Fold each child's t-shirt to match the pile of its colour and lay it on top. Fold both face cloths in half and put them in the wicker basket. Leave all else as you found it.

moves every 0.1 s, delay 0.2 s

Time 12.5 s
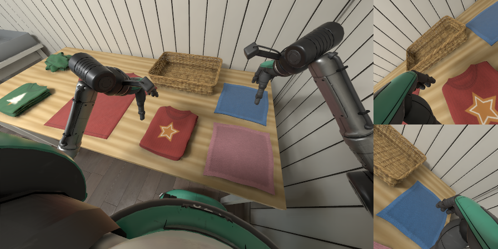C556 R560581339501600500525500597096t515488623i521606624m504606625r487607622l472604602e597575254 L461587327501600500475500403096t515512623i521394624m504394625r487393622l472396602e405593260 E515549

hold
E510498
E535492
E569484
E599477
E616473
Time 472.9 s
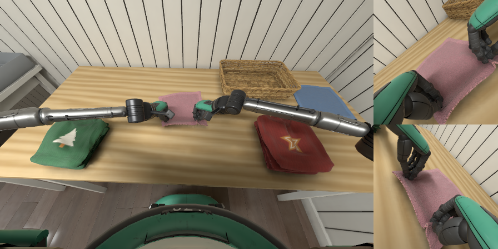C555 R513621338488599498439494579000t514553619i521560626m504553623r488552622l473554609e604557275 L474621336512599505480508402000t518456623i522445626m504445626r488448621l472444609e389548274 E500549

L498499497t496515501i499493499m501493498r500492500l500494500
L498500497t494514502i499495500m501494500r500496500
L498500496t493520501i499488500m501488500r500491500l500493500
L498500496m500490501r500496500l500495500
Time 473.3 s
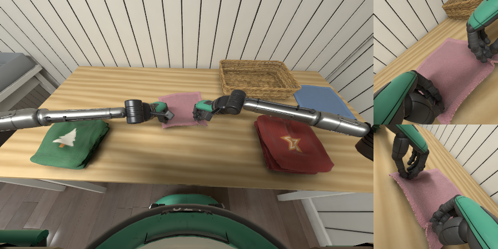C555 R513621337488599498439494579000t514553619i521560626m504553623r488552622l473554609e604557275 L474621335512599505481508402005t519462623i521442624m505441623r488440621l472439609e389548274 E500549

L497500496t492526501i500483500m500484501r500492500l501492500
L497500496t491527502m500486502r500496500l500494500
L497499496t490535501i500478501m501481502r500491500l500490500
L499499496t496515500i500489500m500491501r500494500l500493500e498495499
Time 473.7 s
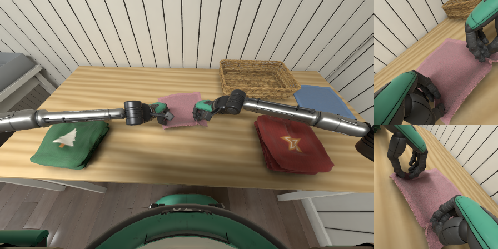C555 R513621338488599498439495579000t514553619i521560626m504553623r488552622l473554609e604557275 L473621334512599505481507402034t515477623i521429624m504428624r488432621l473431610e388548273 E500549

L500499497t503498501i500497501m500498501r500492500l500493500
L500499497t505498501i500501501m499500500l500495500
L499500497t504487501i500508501m499503500r500499500l500499500
L499500497t502499500i500501500m499500500r500497500l500496500
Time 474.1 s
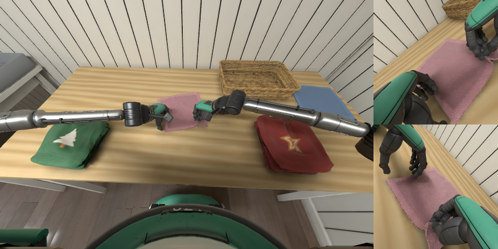C555 R513622338488599498439495579000t514553619i521560626m504553623r488552622l473554609e604558275 L473621333512599505481507402054t513489624i521420625m504420625r488424622l472422610e388547273 E500549

Lt501494500i500503500m500502500r500499500l500500499
Lt500501500i500497500m500499500r500497500l500497500
hold
L500499500l500498500
L500496500
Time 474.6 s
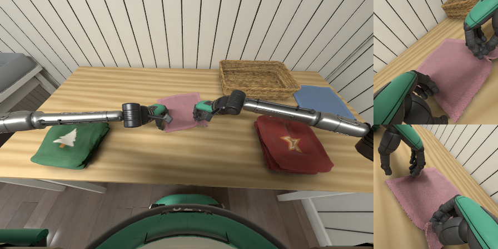C555 R513622337488599498439495579000t514553619i521560626m504553623r488552622l473554609e604558275 L473621332512599505480507402049t515485624i521422625m504421625r488421622l472418610e387547272 E500549

L499493500
L499491499
L499491499
L499492500
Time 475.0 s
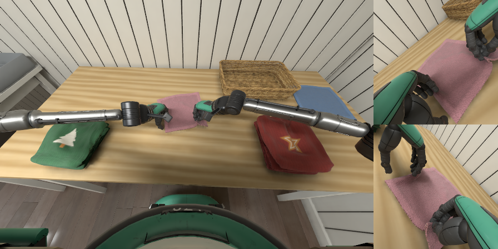C555 R513622337488599498439495579000t514553619i521560626m504553623r488552622l473554609e604558275 L472618332512599505480507402050t515485624i521421625m504420625r488421622l472418609e387546272 E500549

L499492501
L499491500
L499492499
L499495500
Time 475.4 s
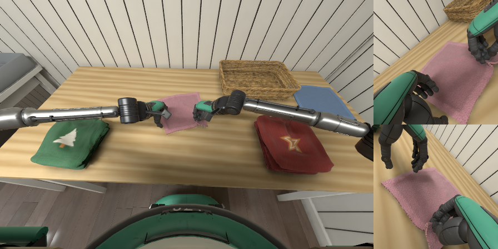C555 R513622337488599498439495579000t514553619i521560626m504553623r488552622l473554609e604558275 L472615332511599505480507402050t515485624i521421625m504420625r488421622l472418609e386545271 E500549

L500498500
hold
hold
hold
Rt505518490 L500499500t500501500r500499500
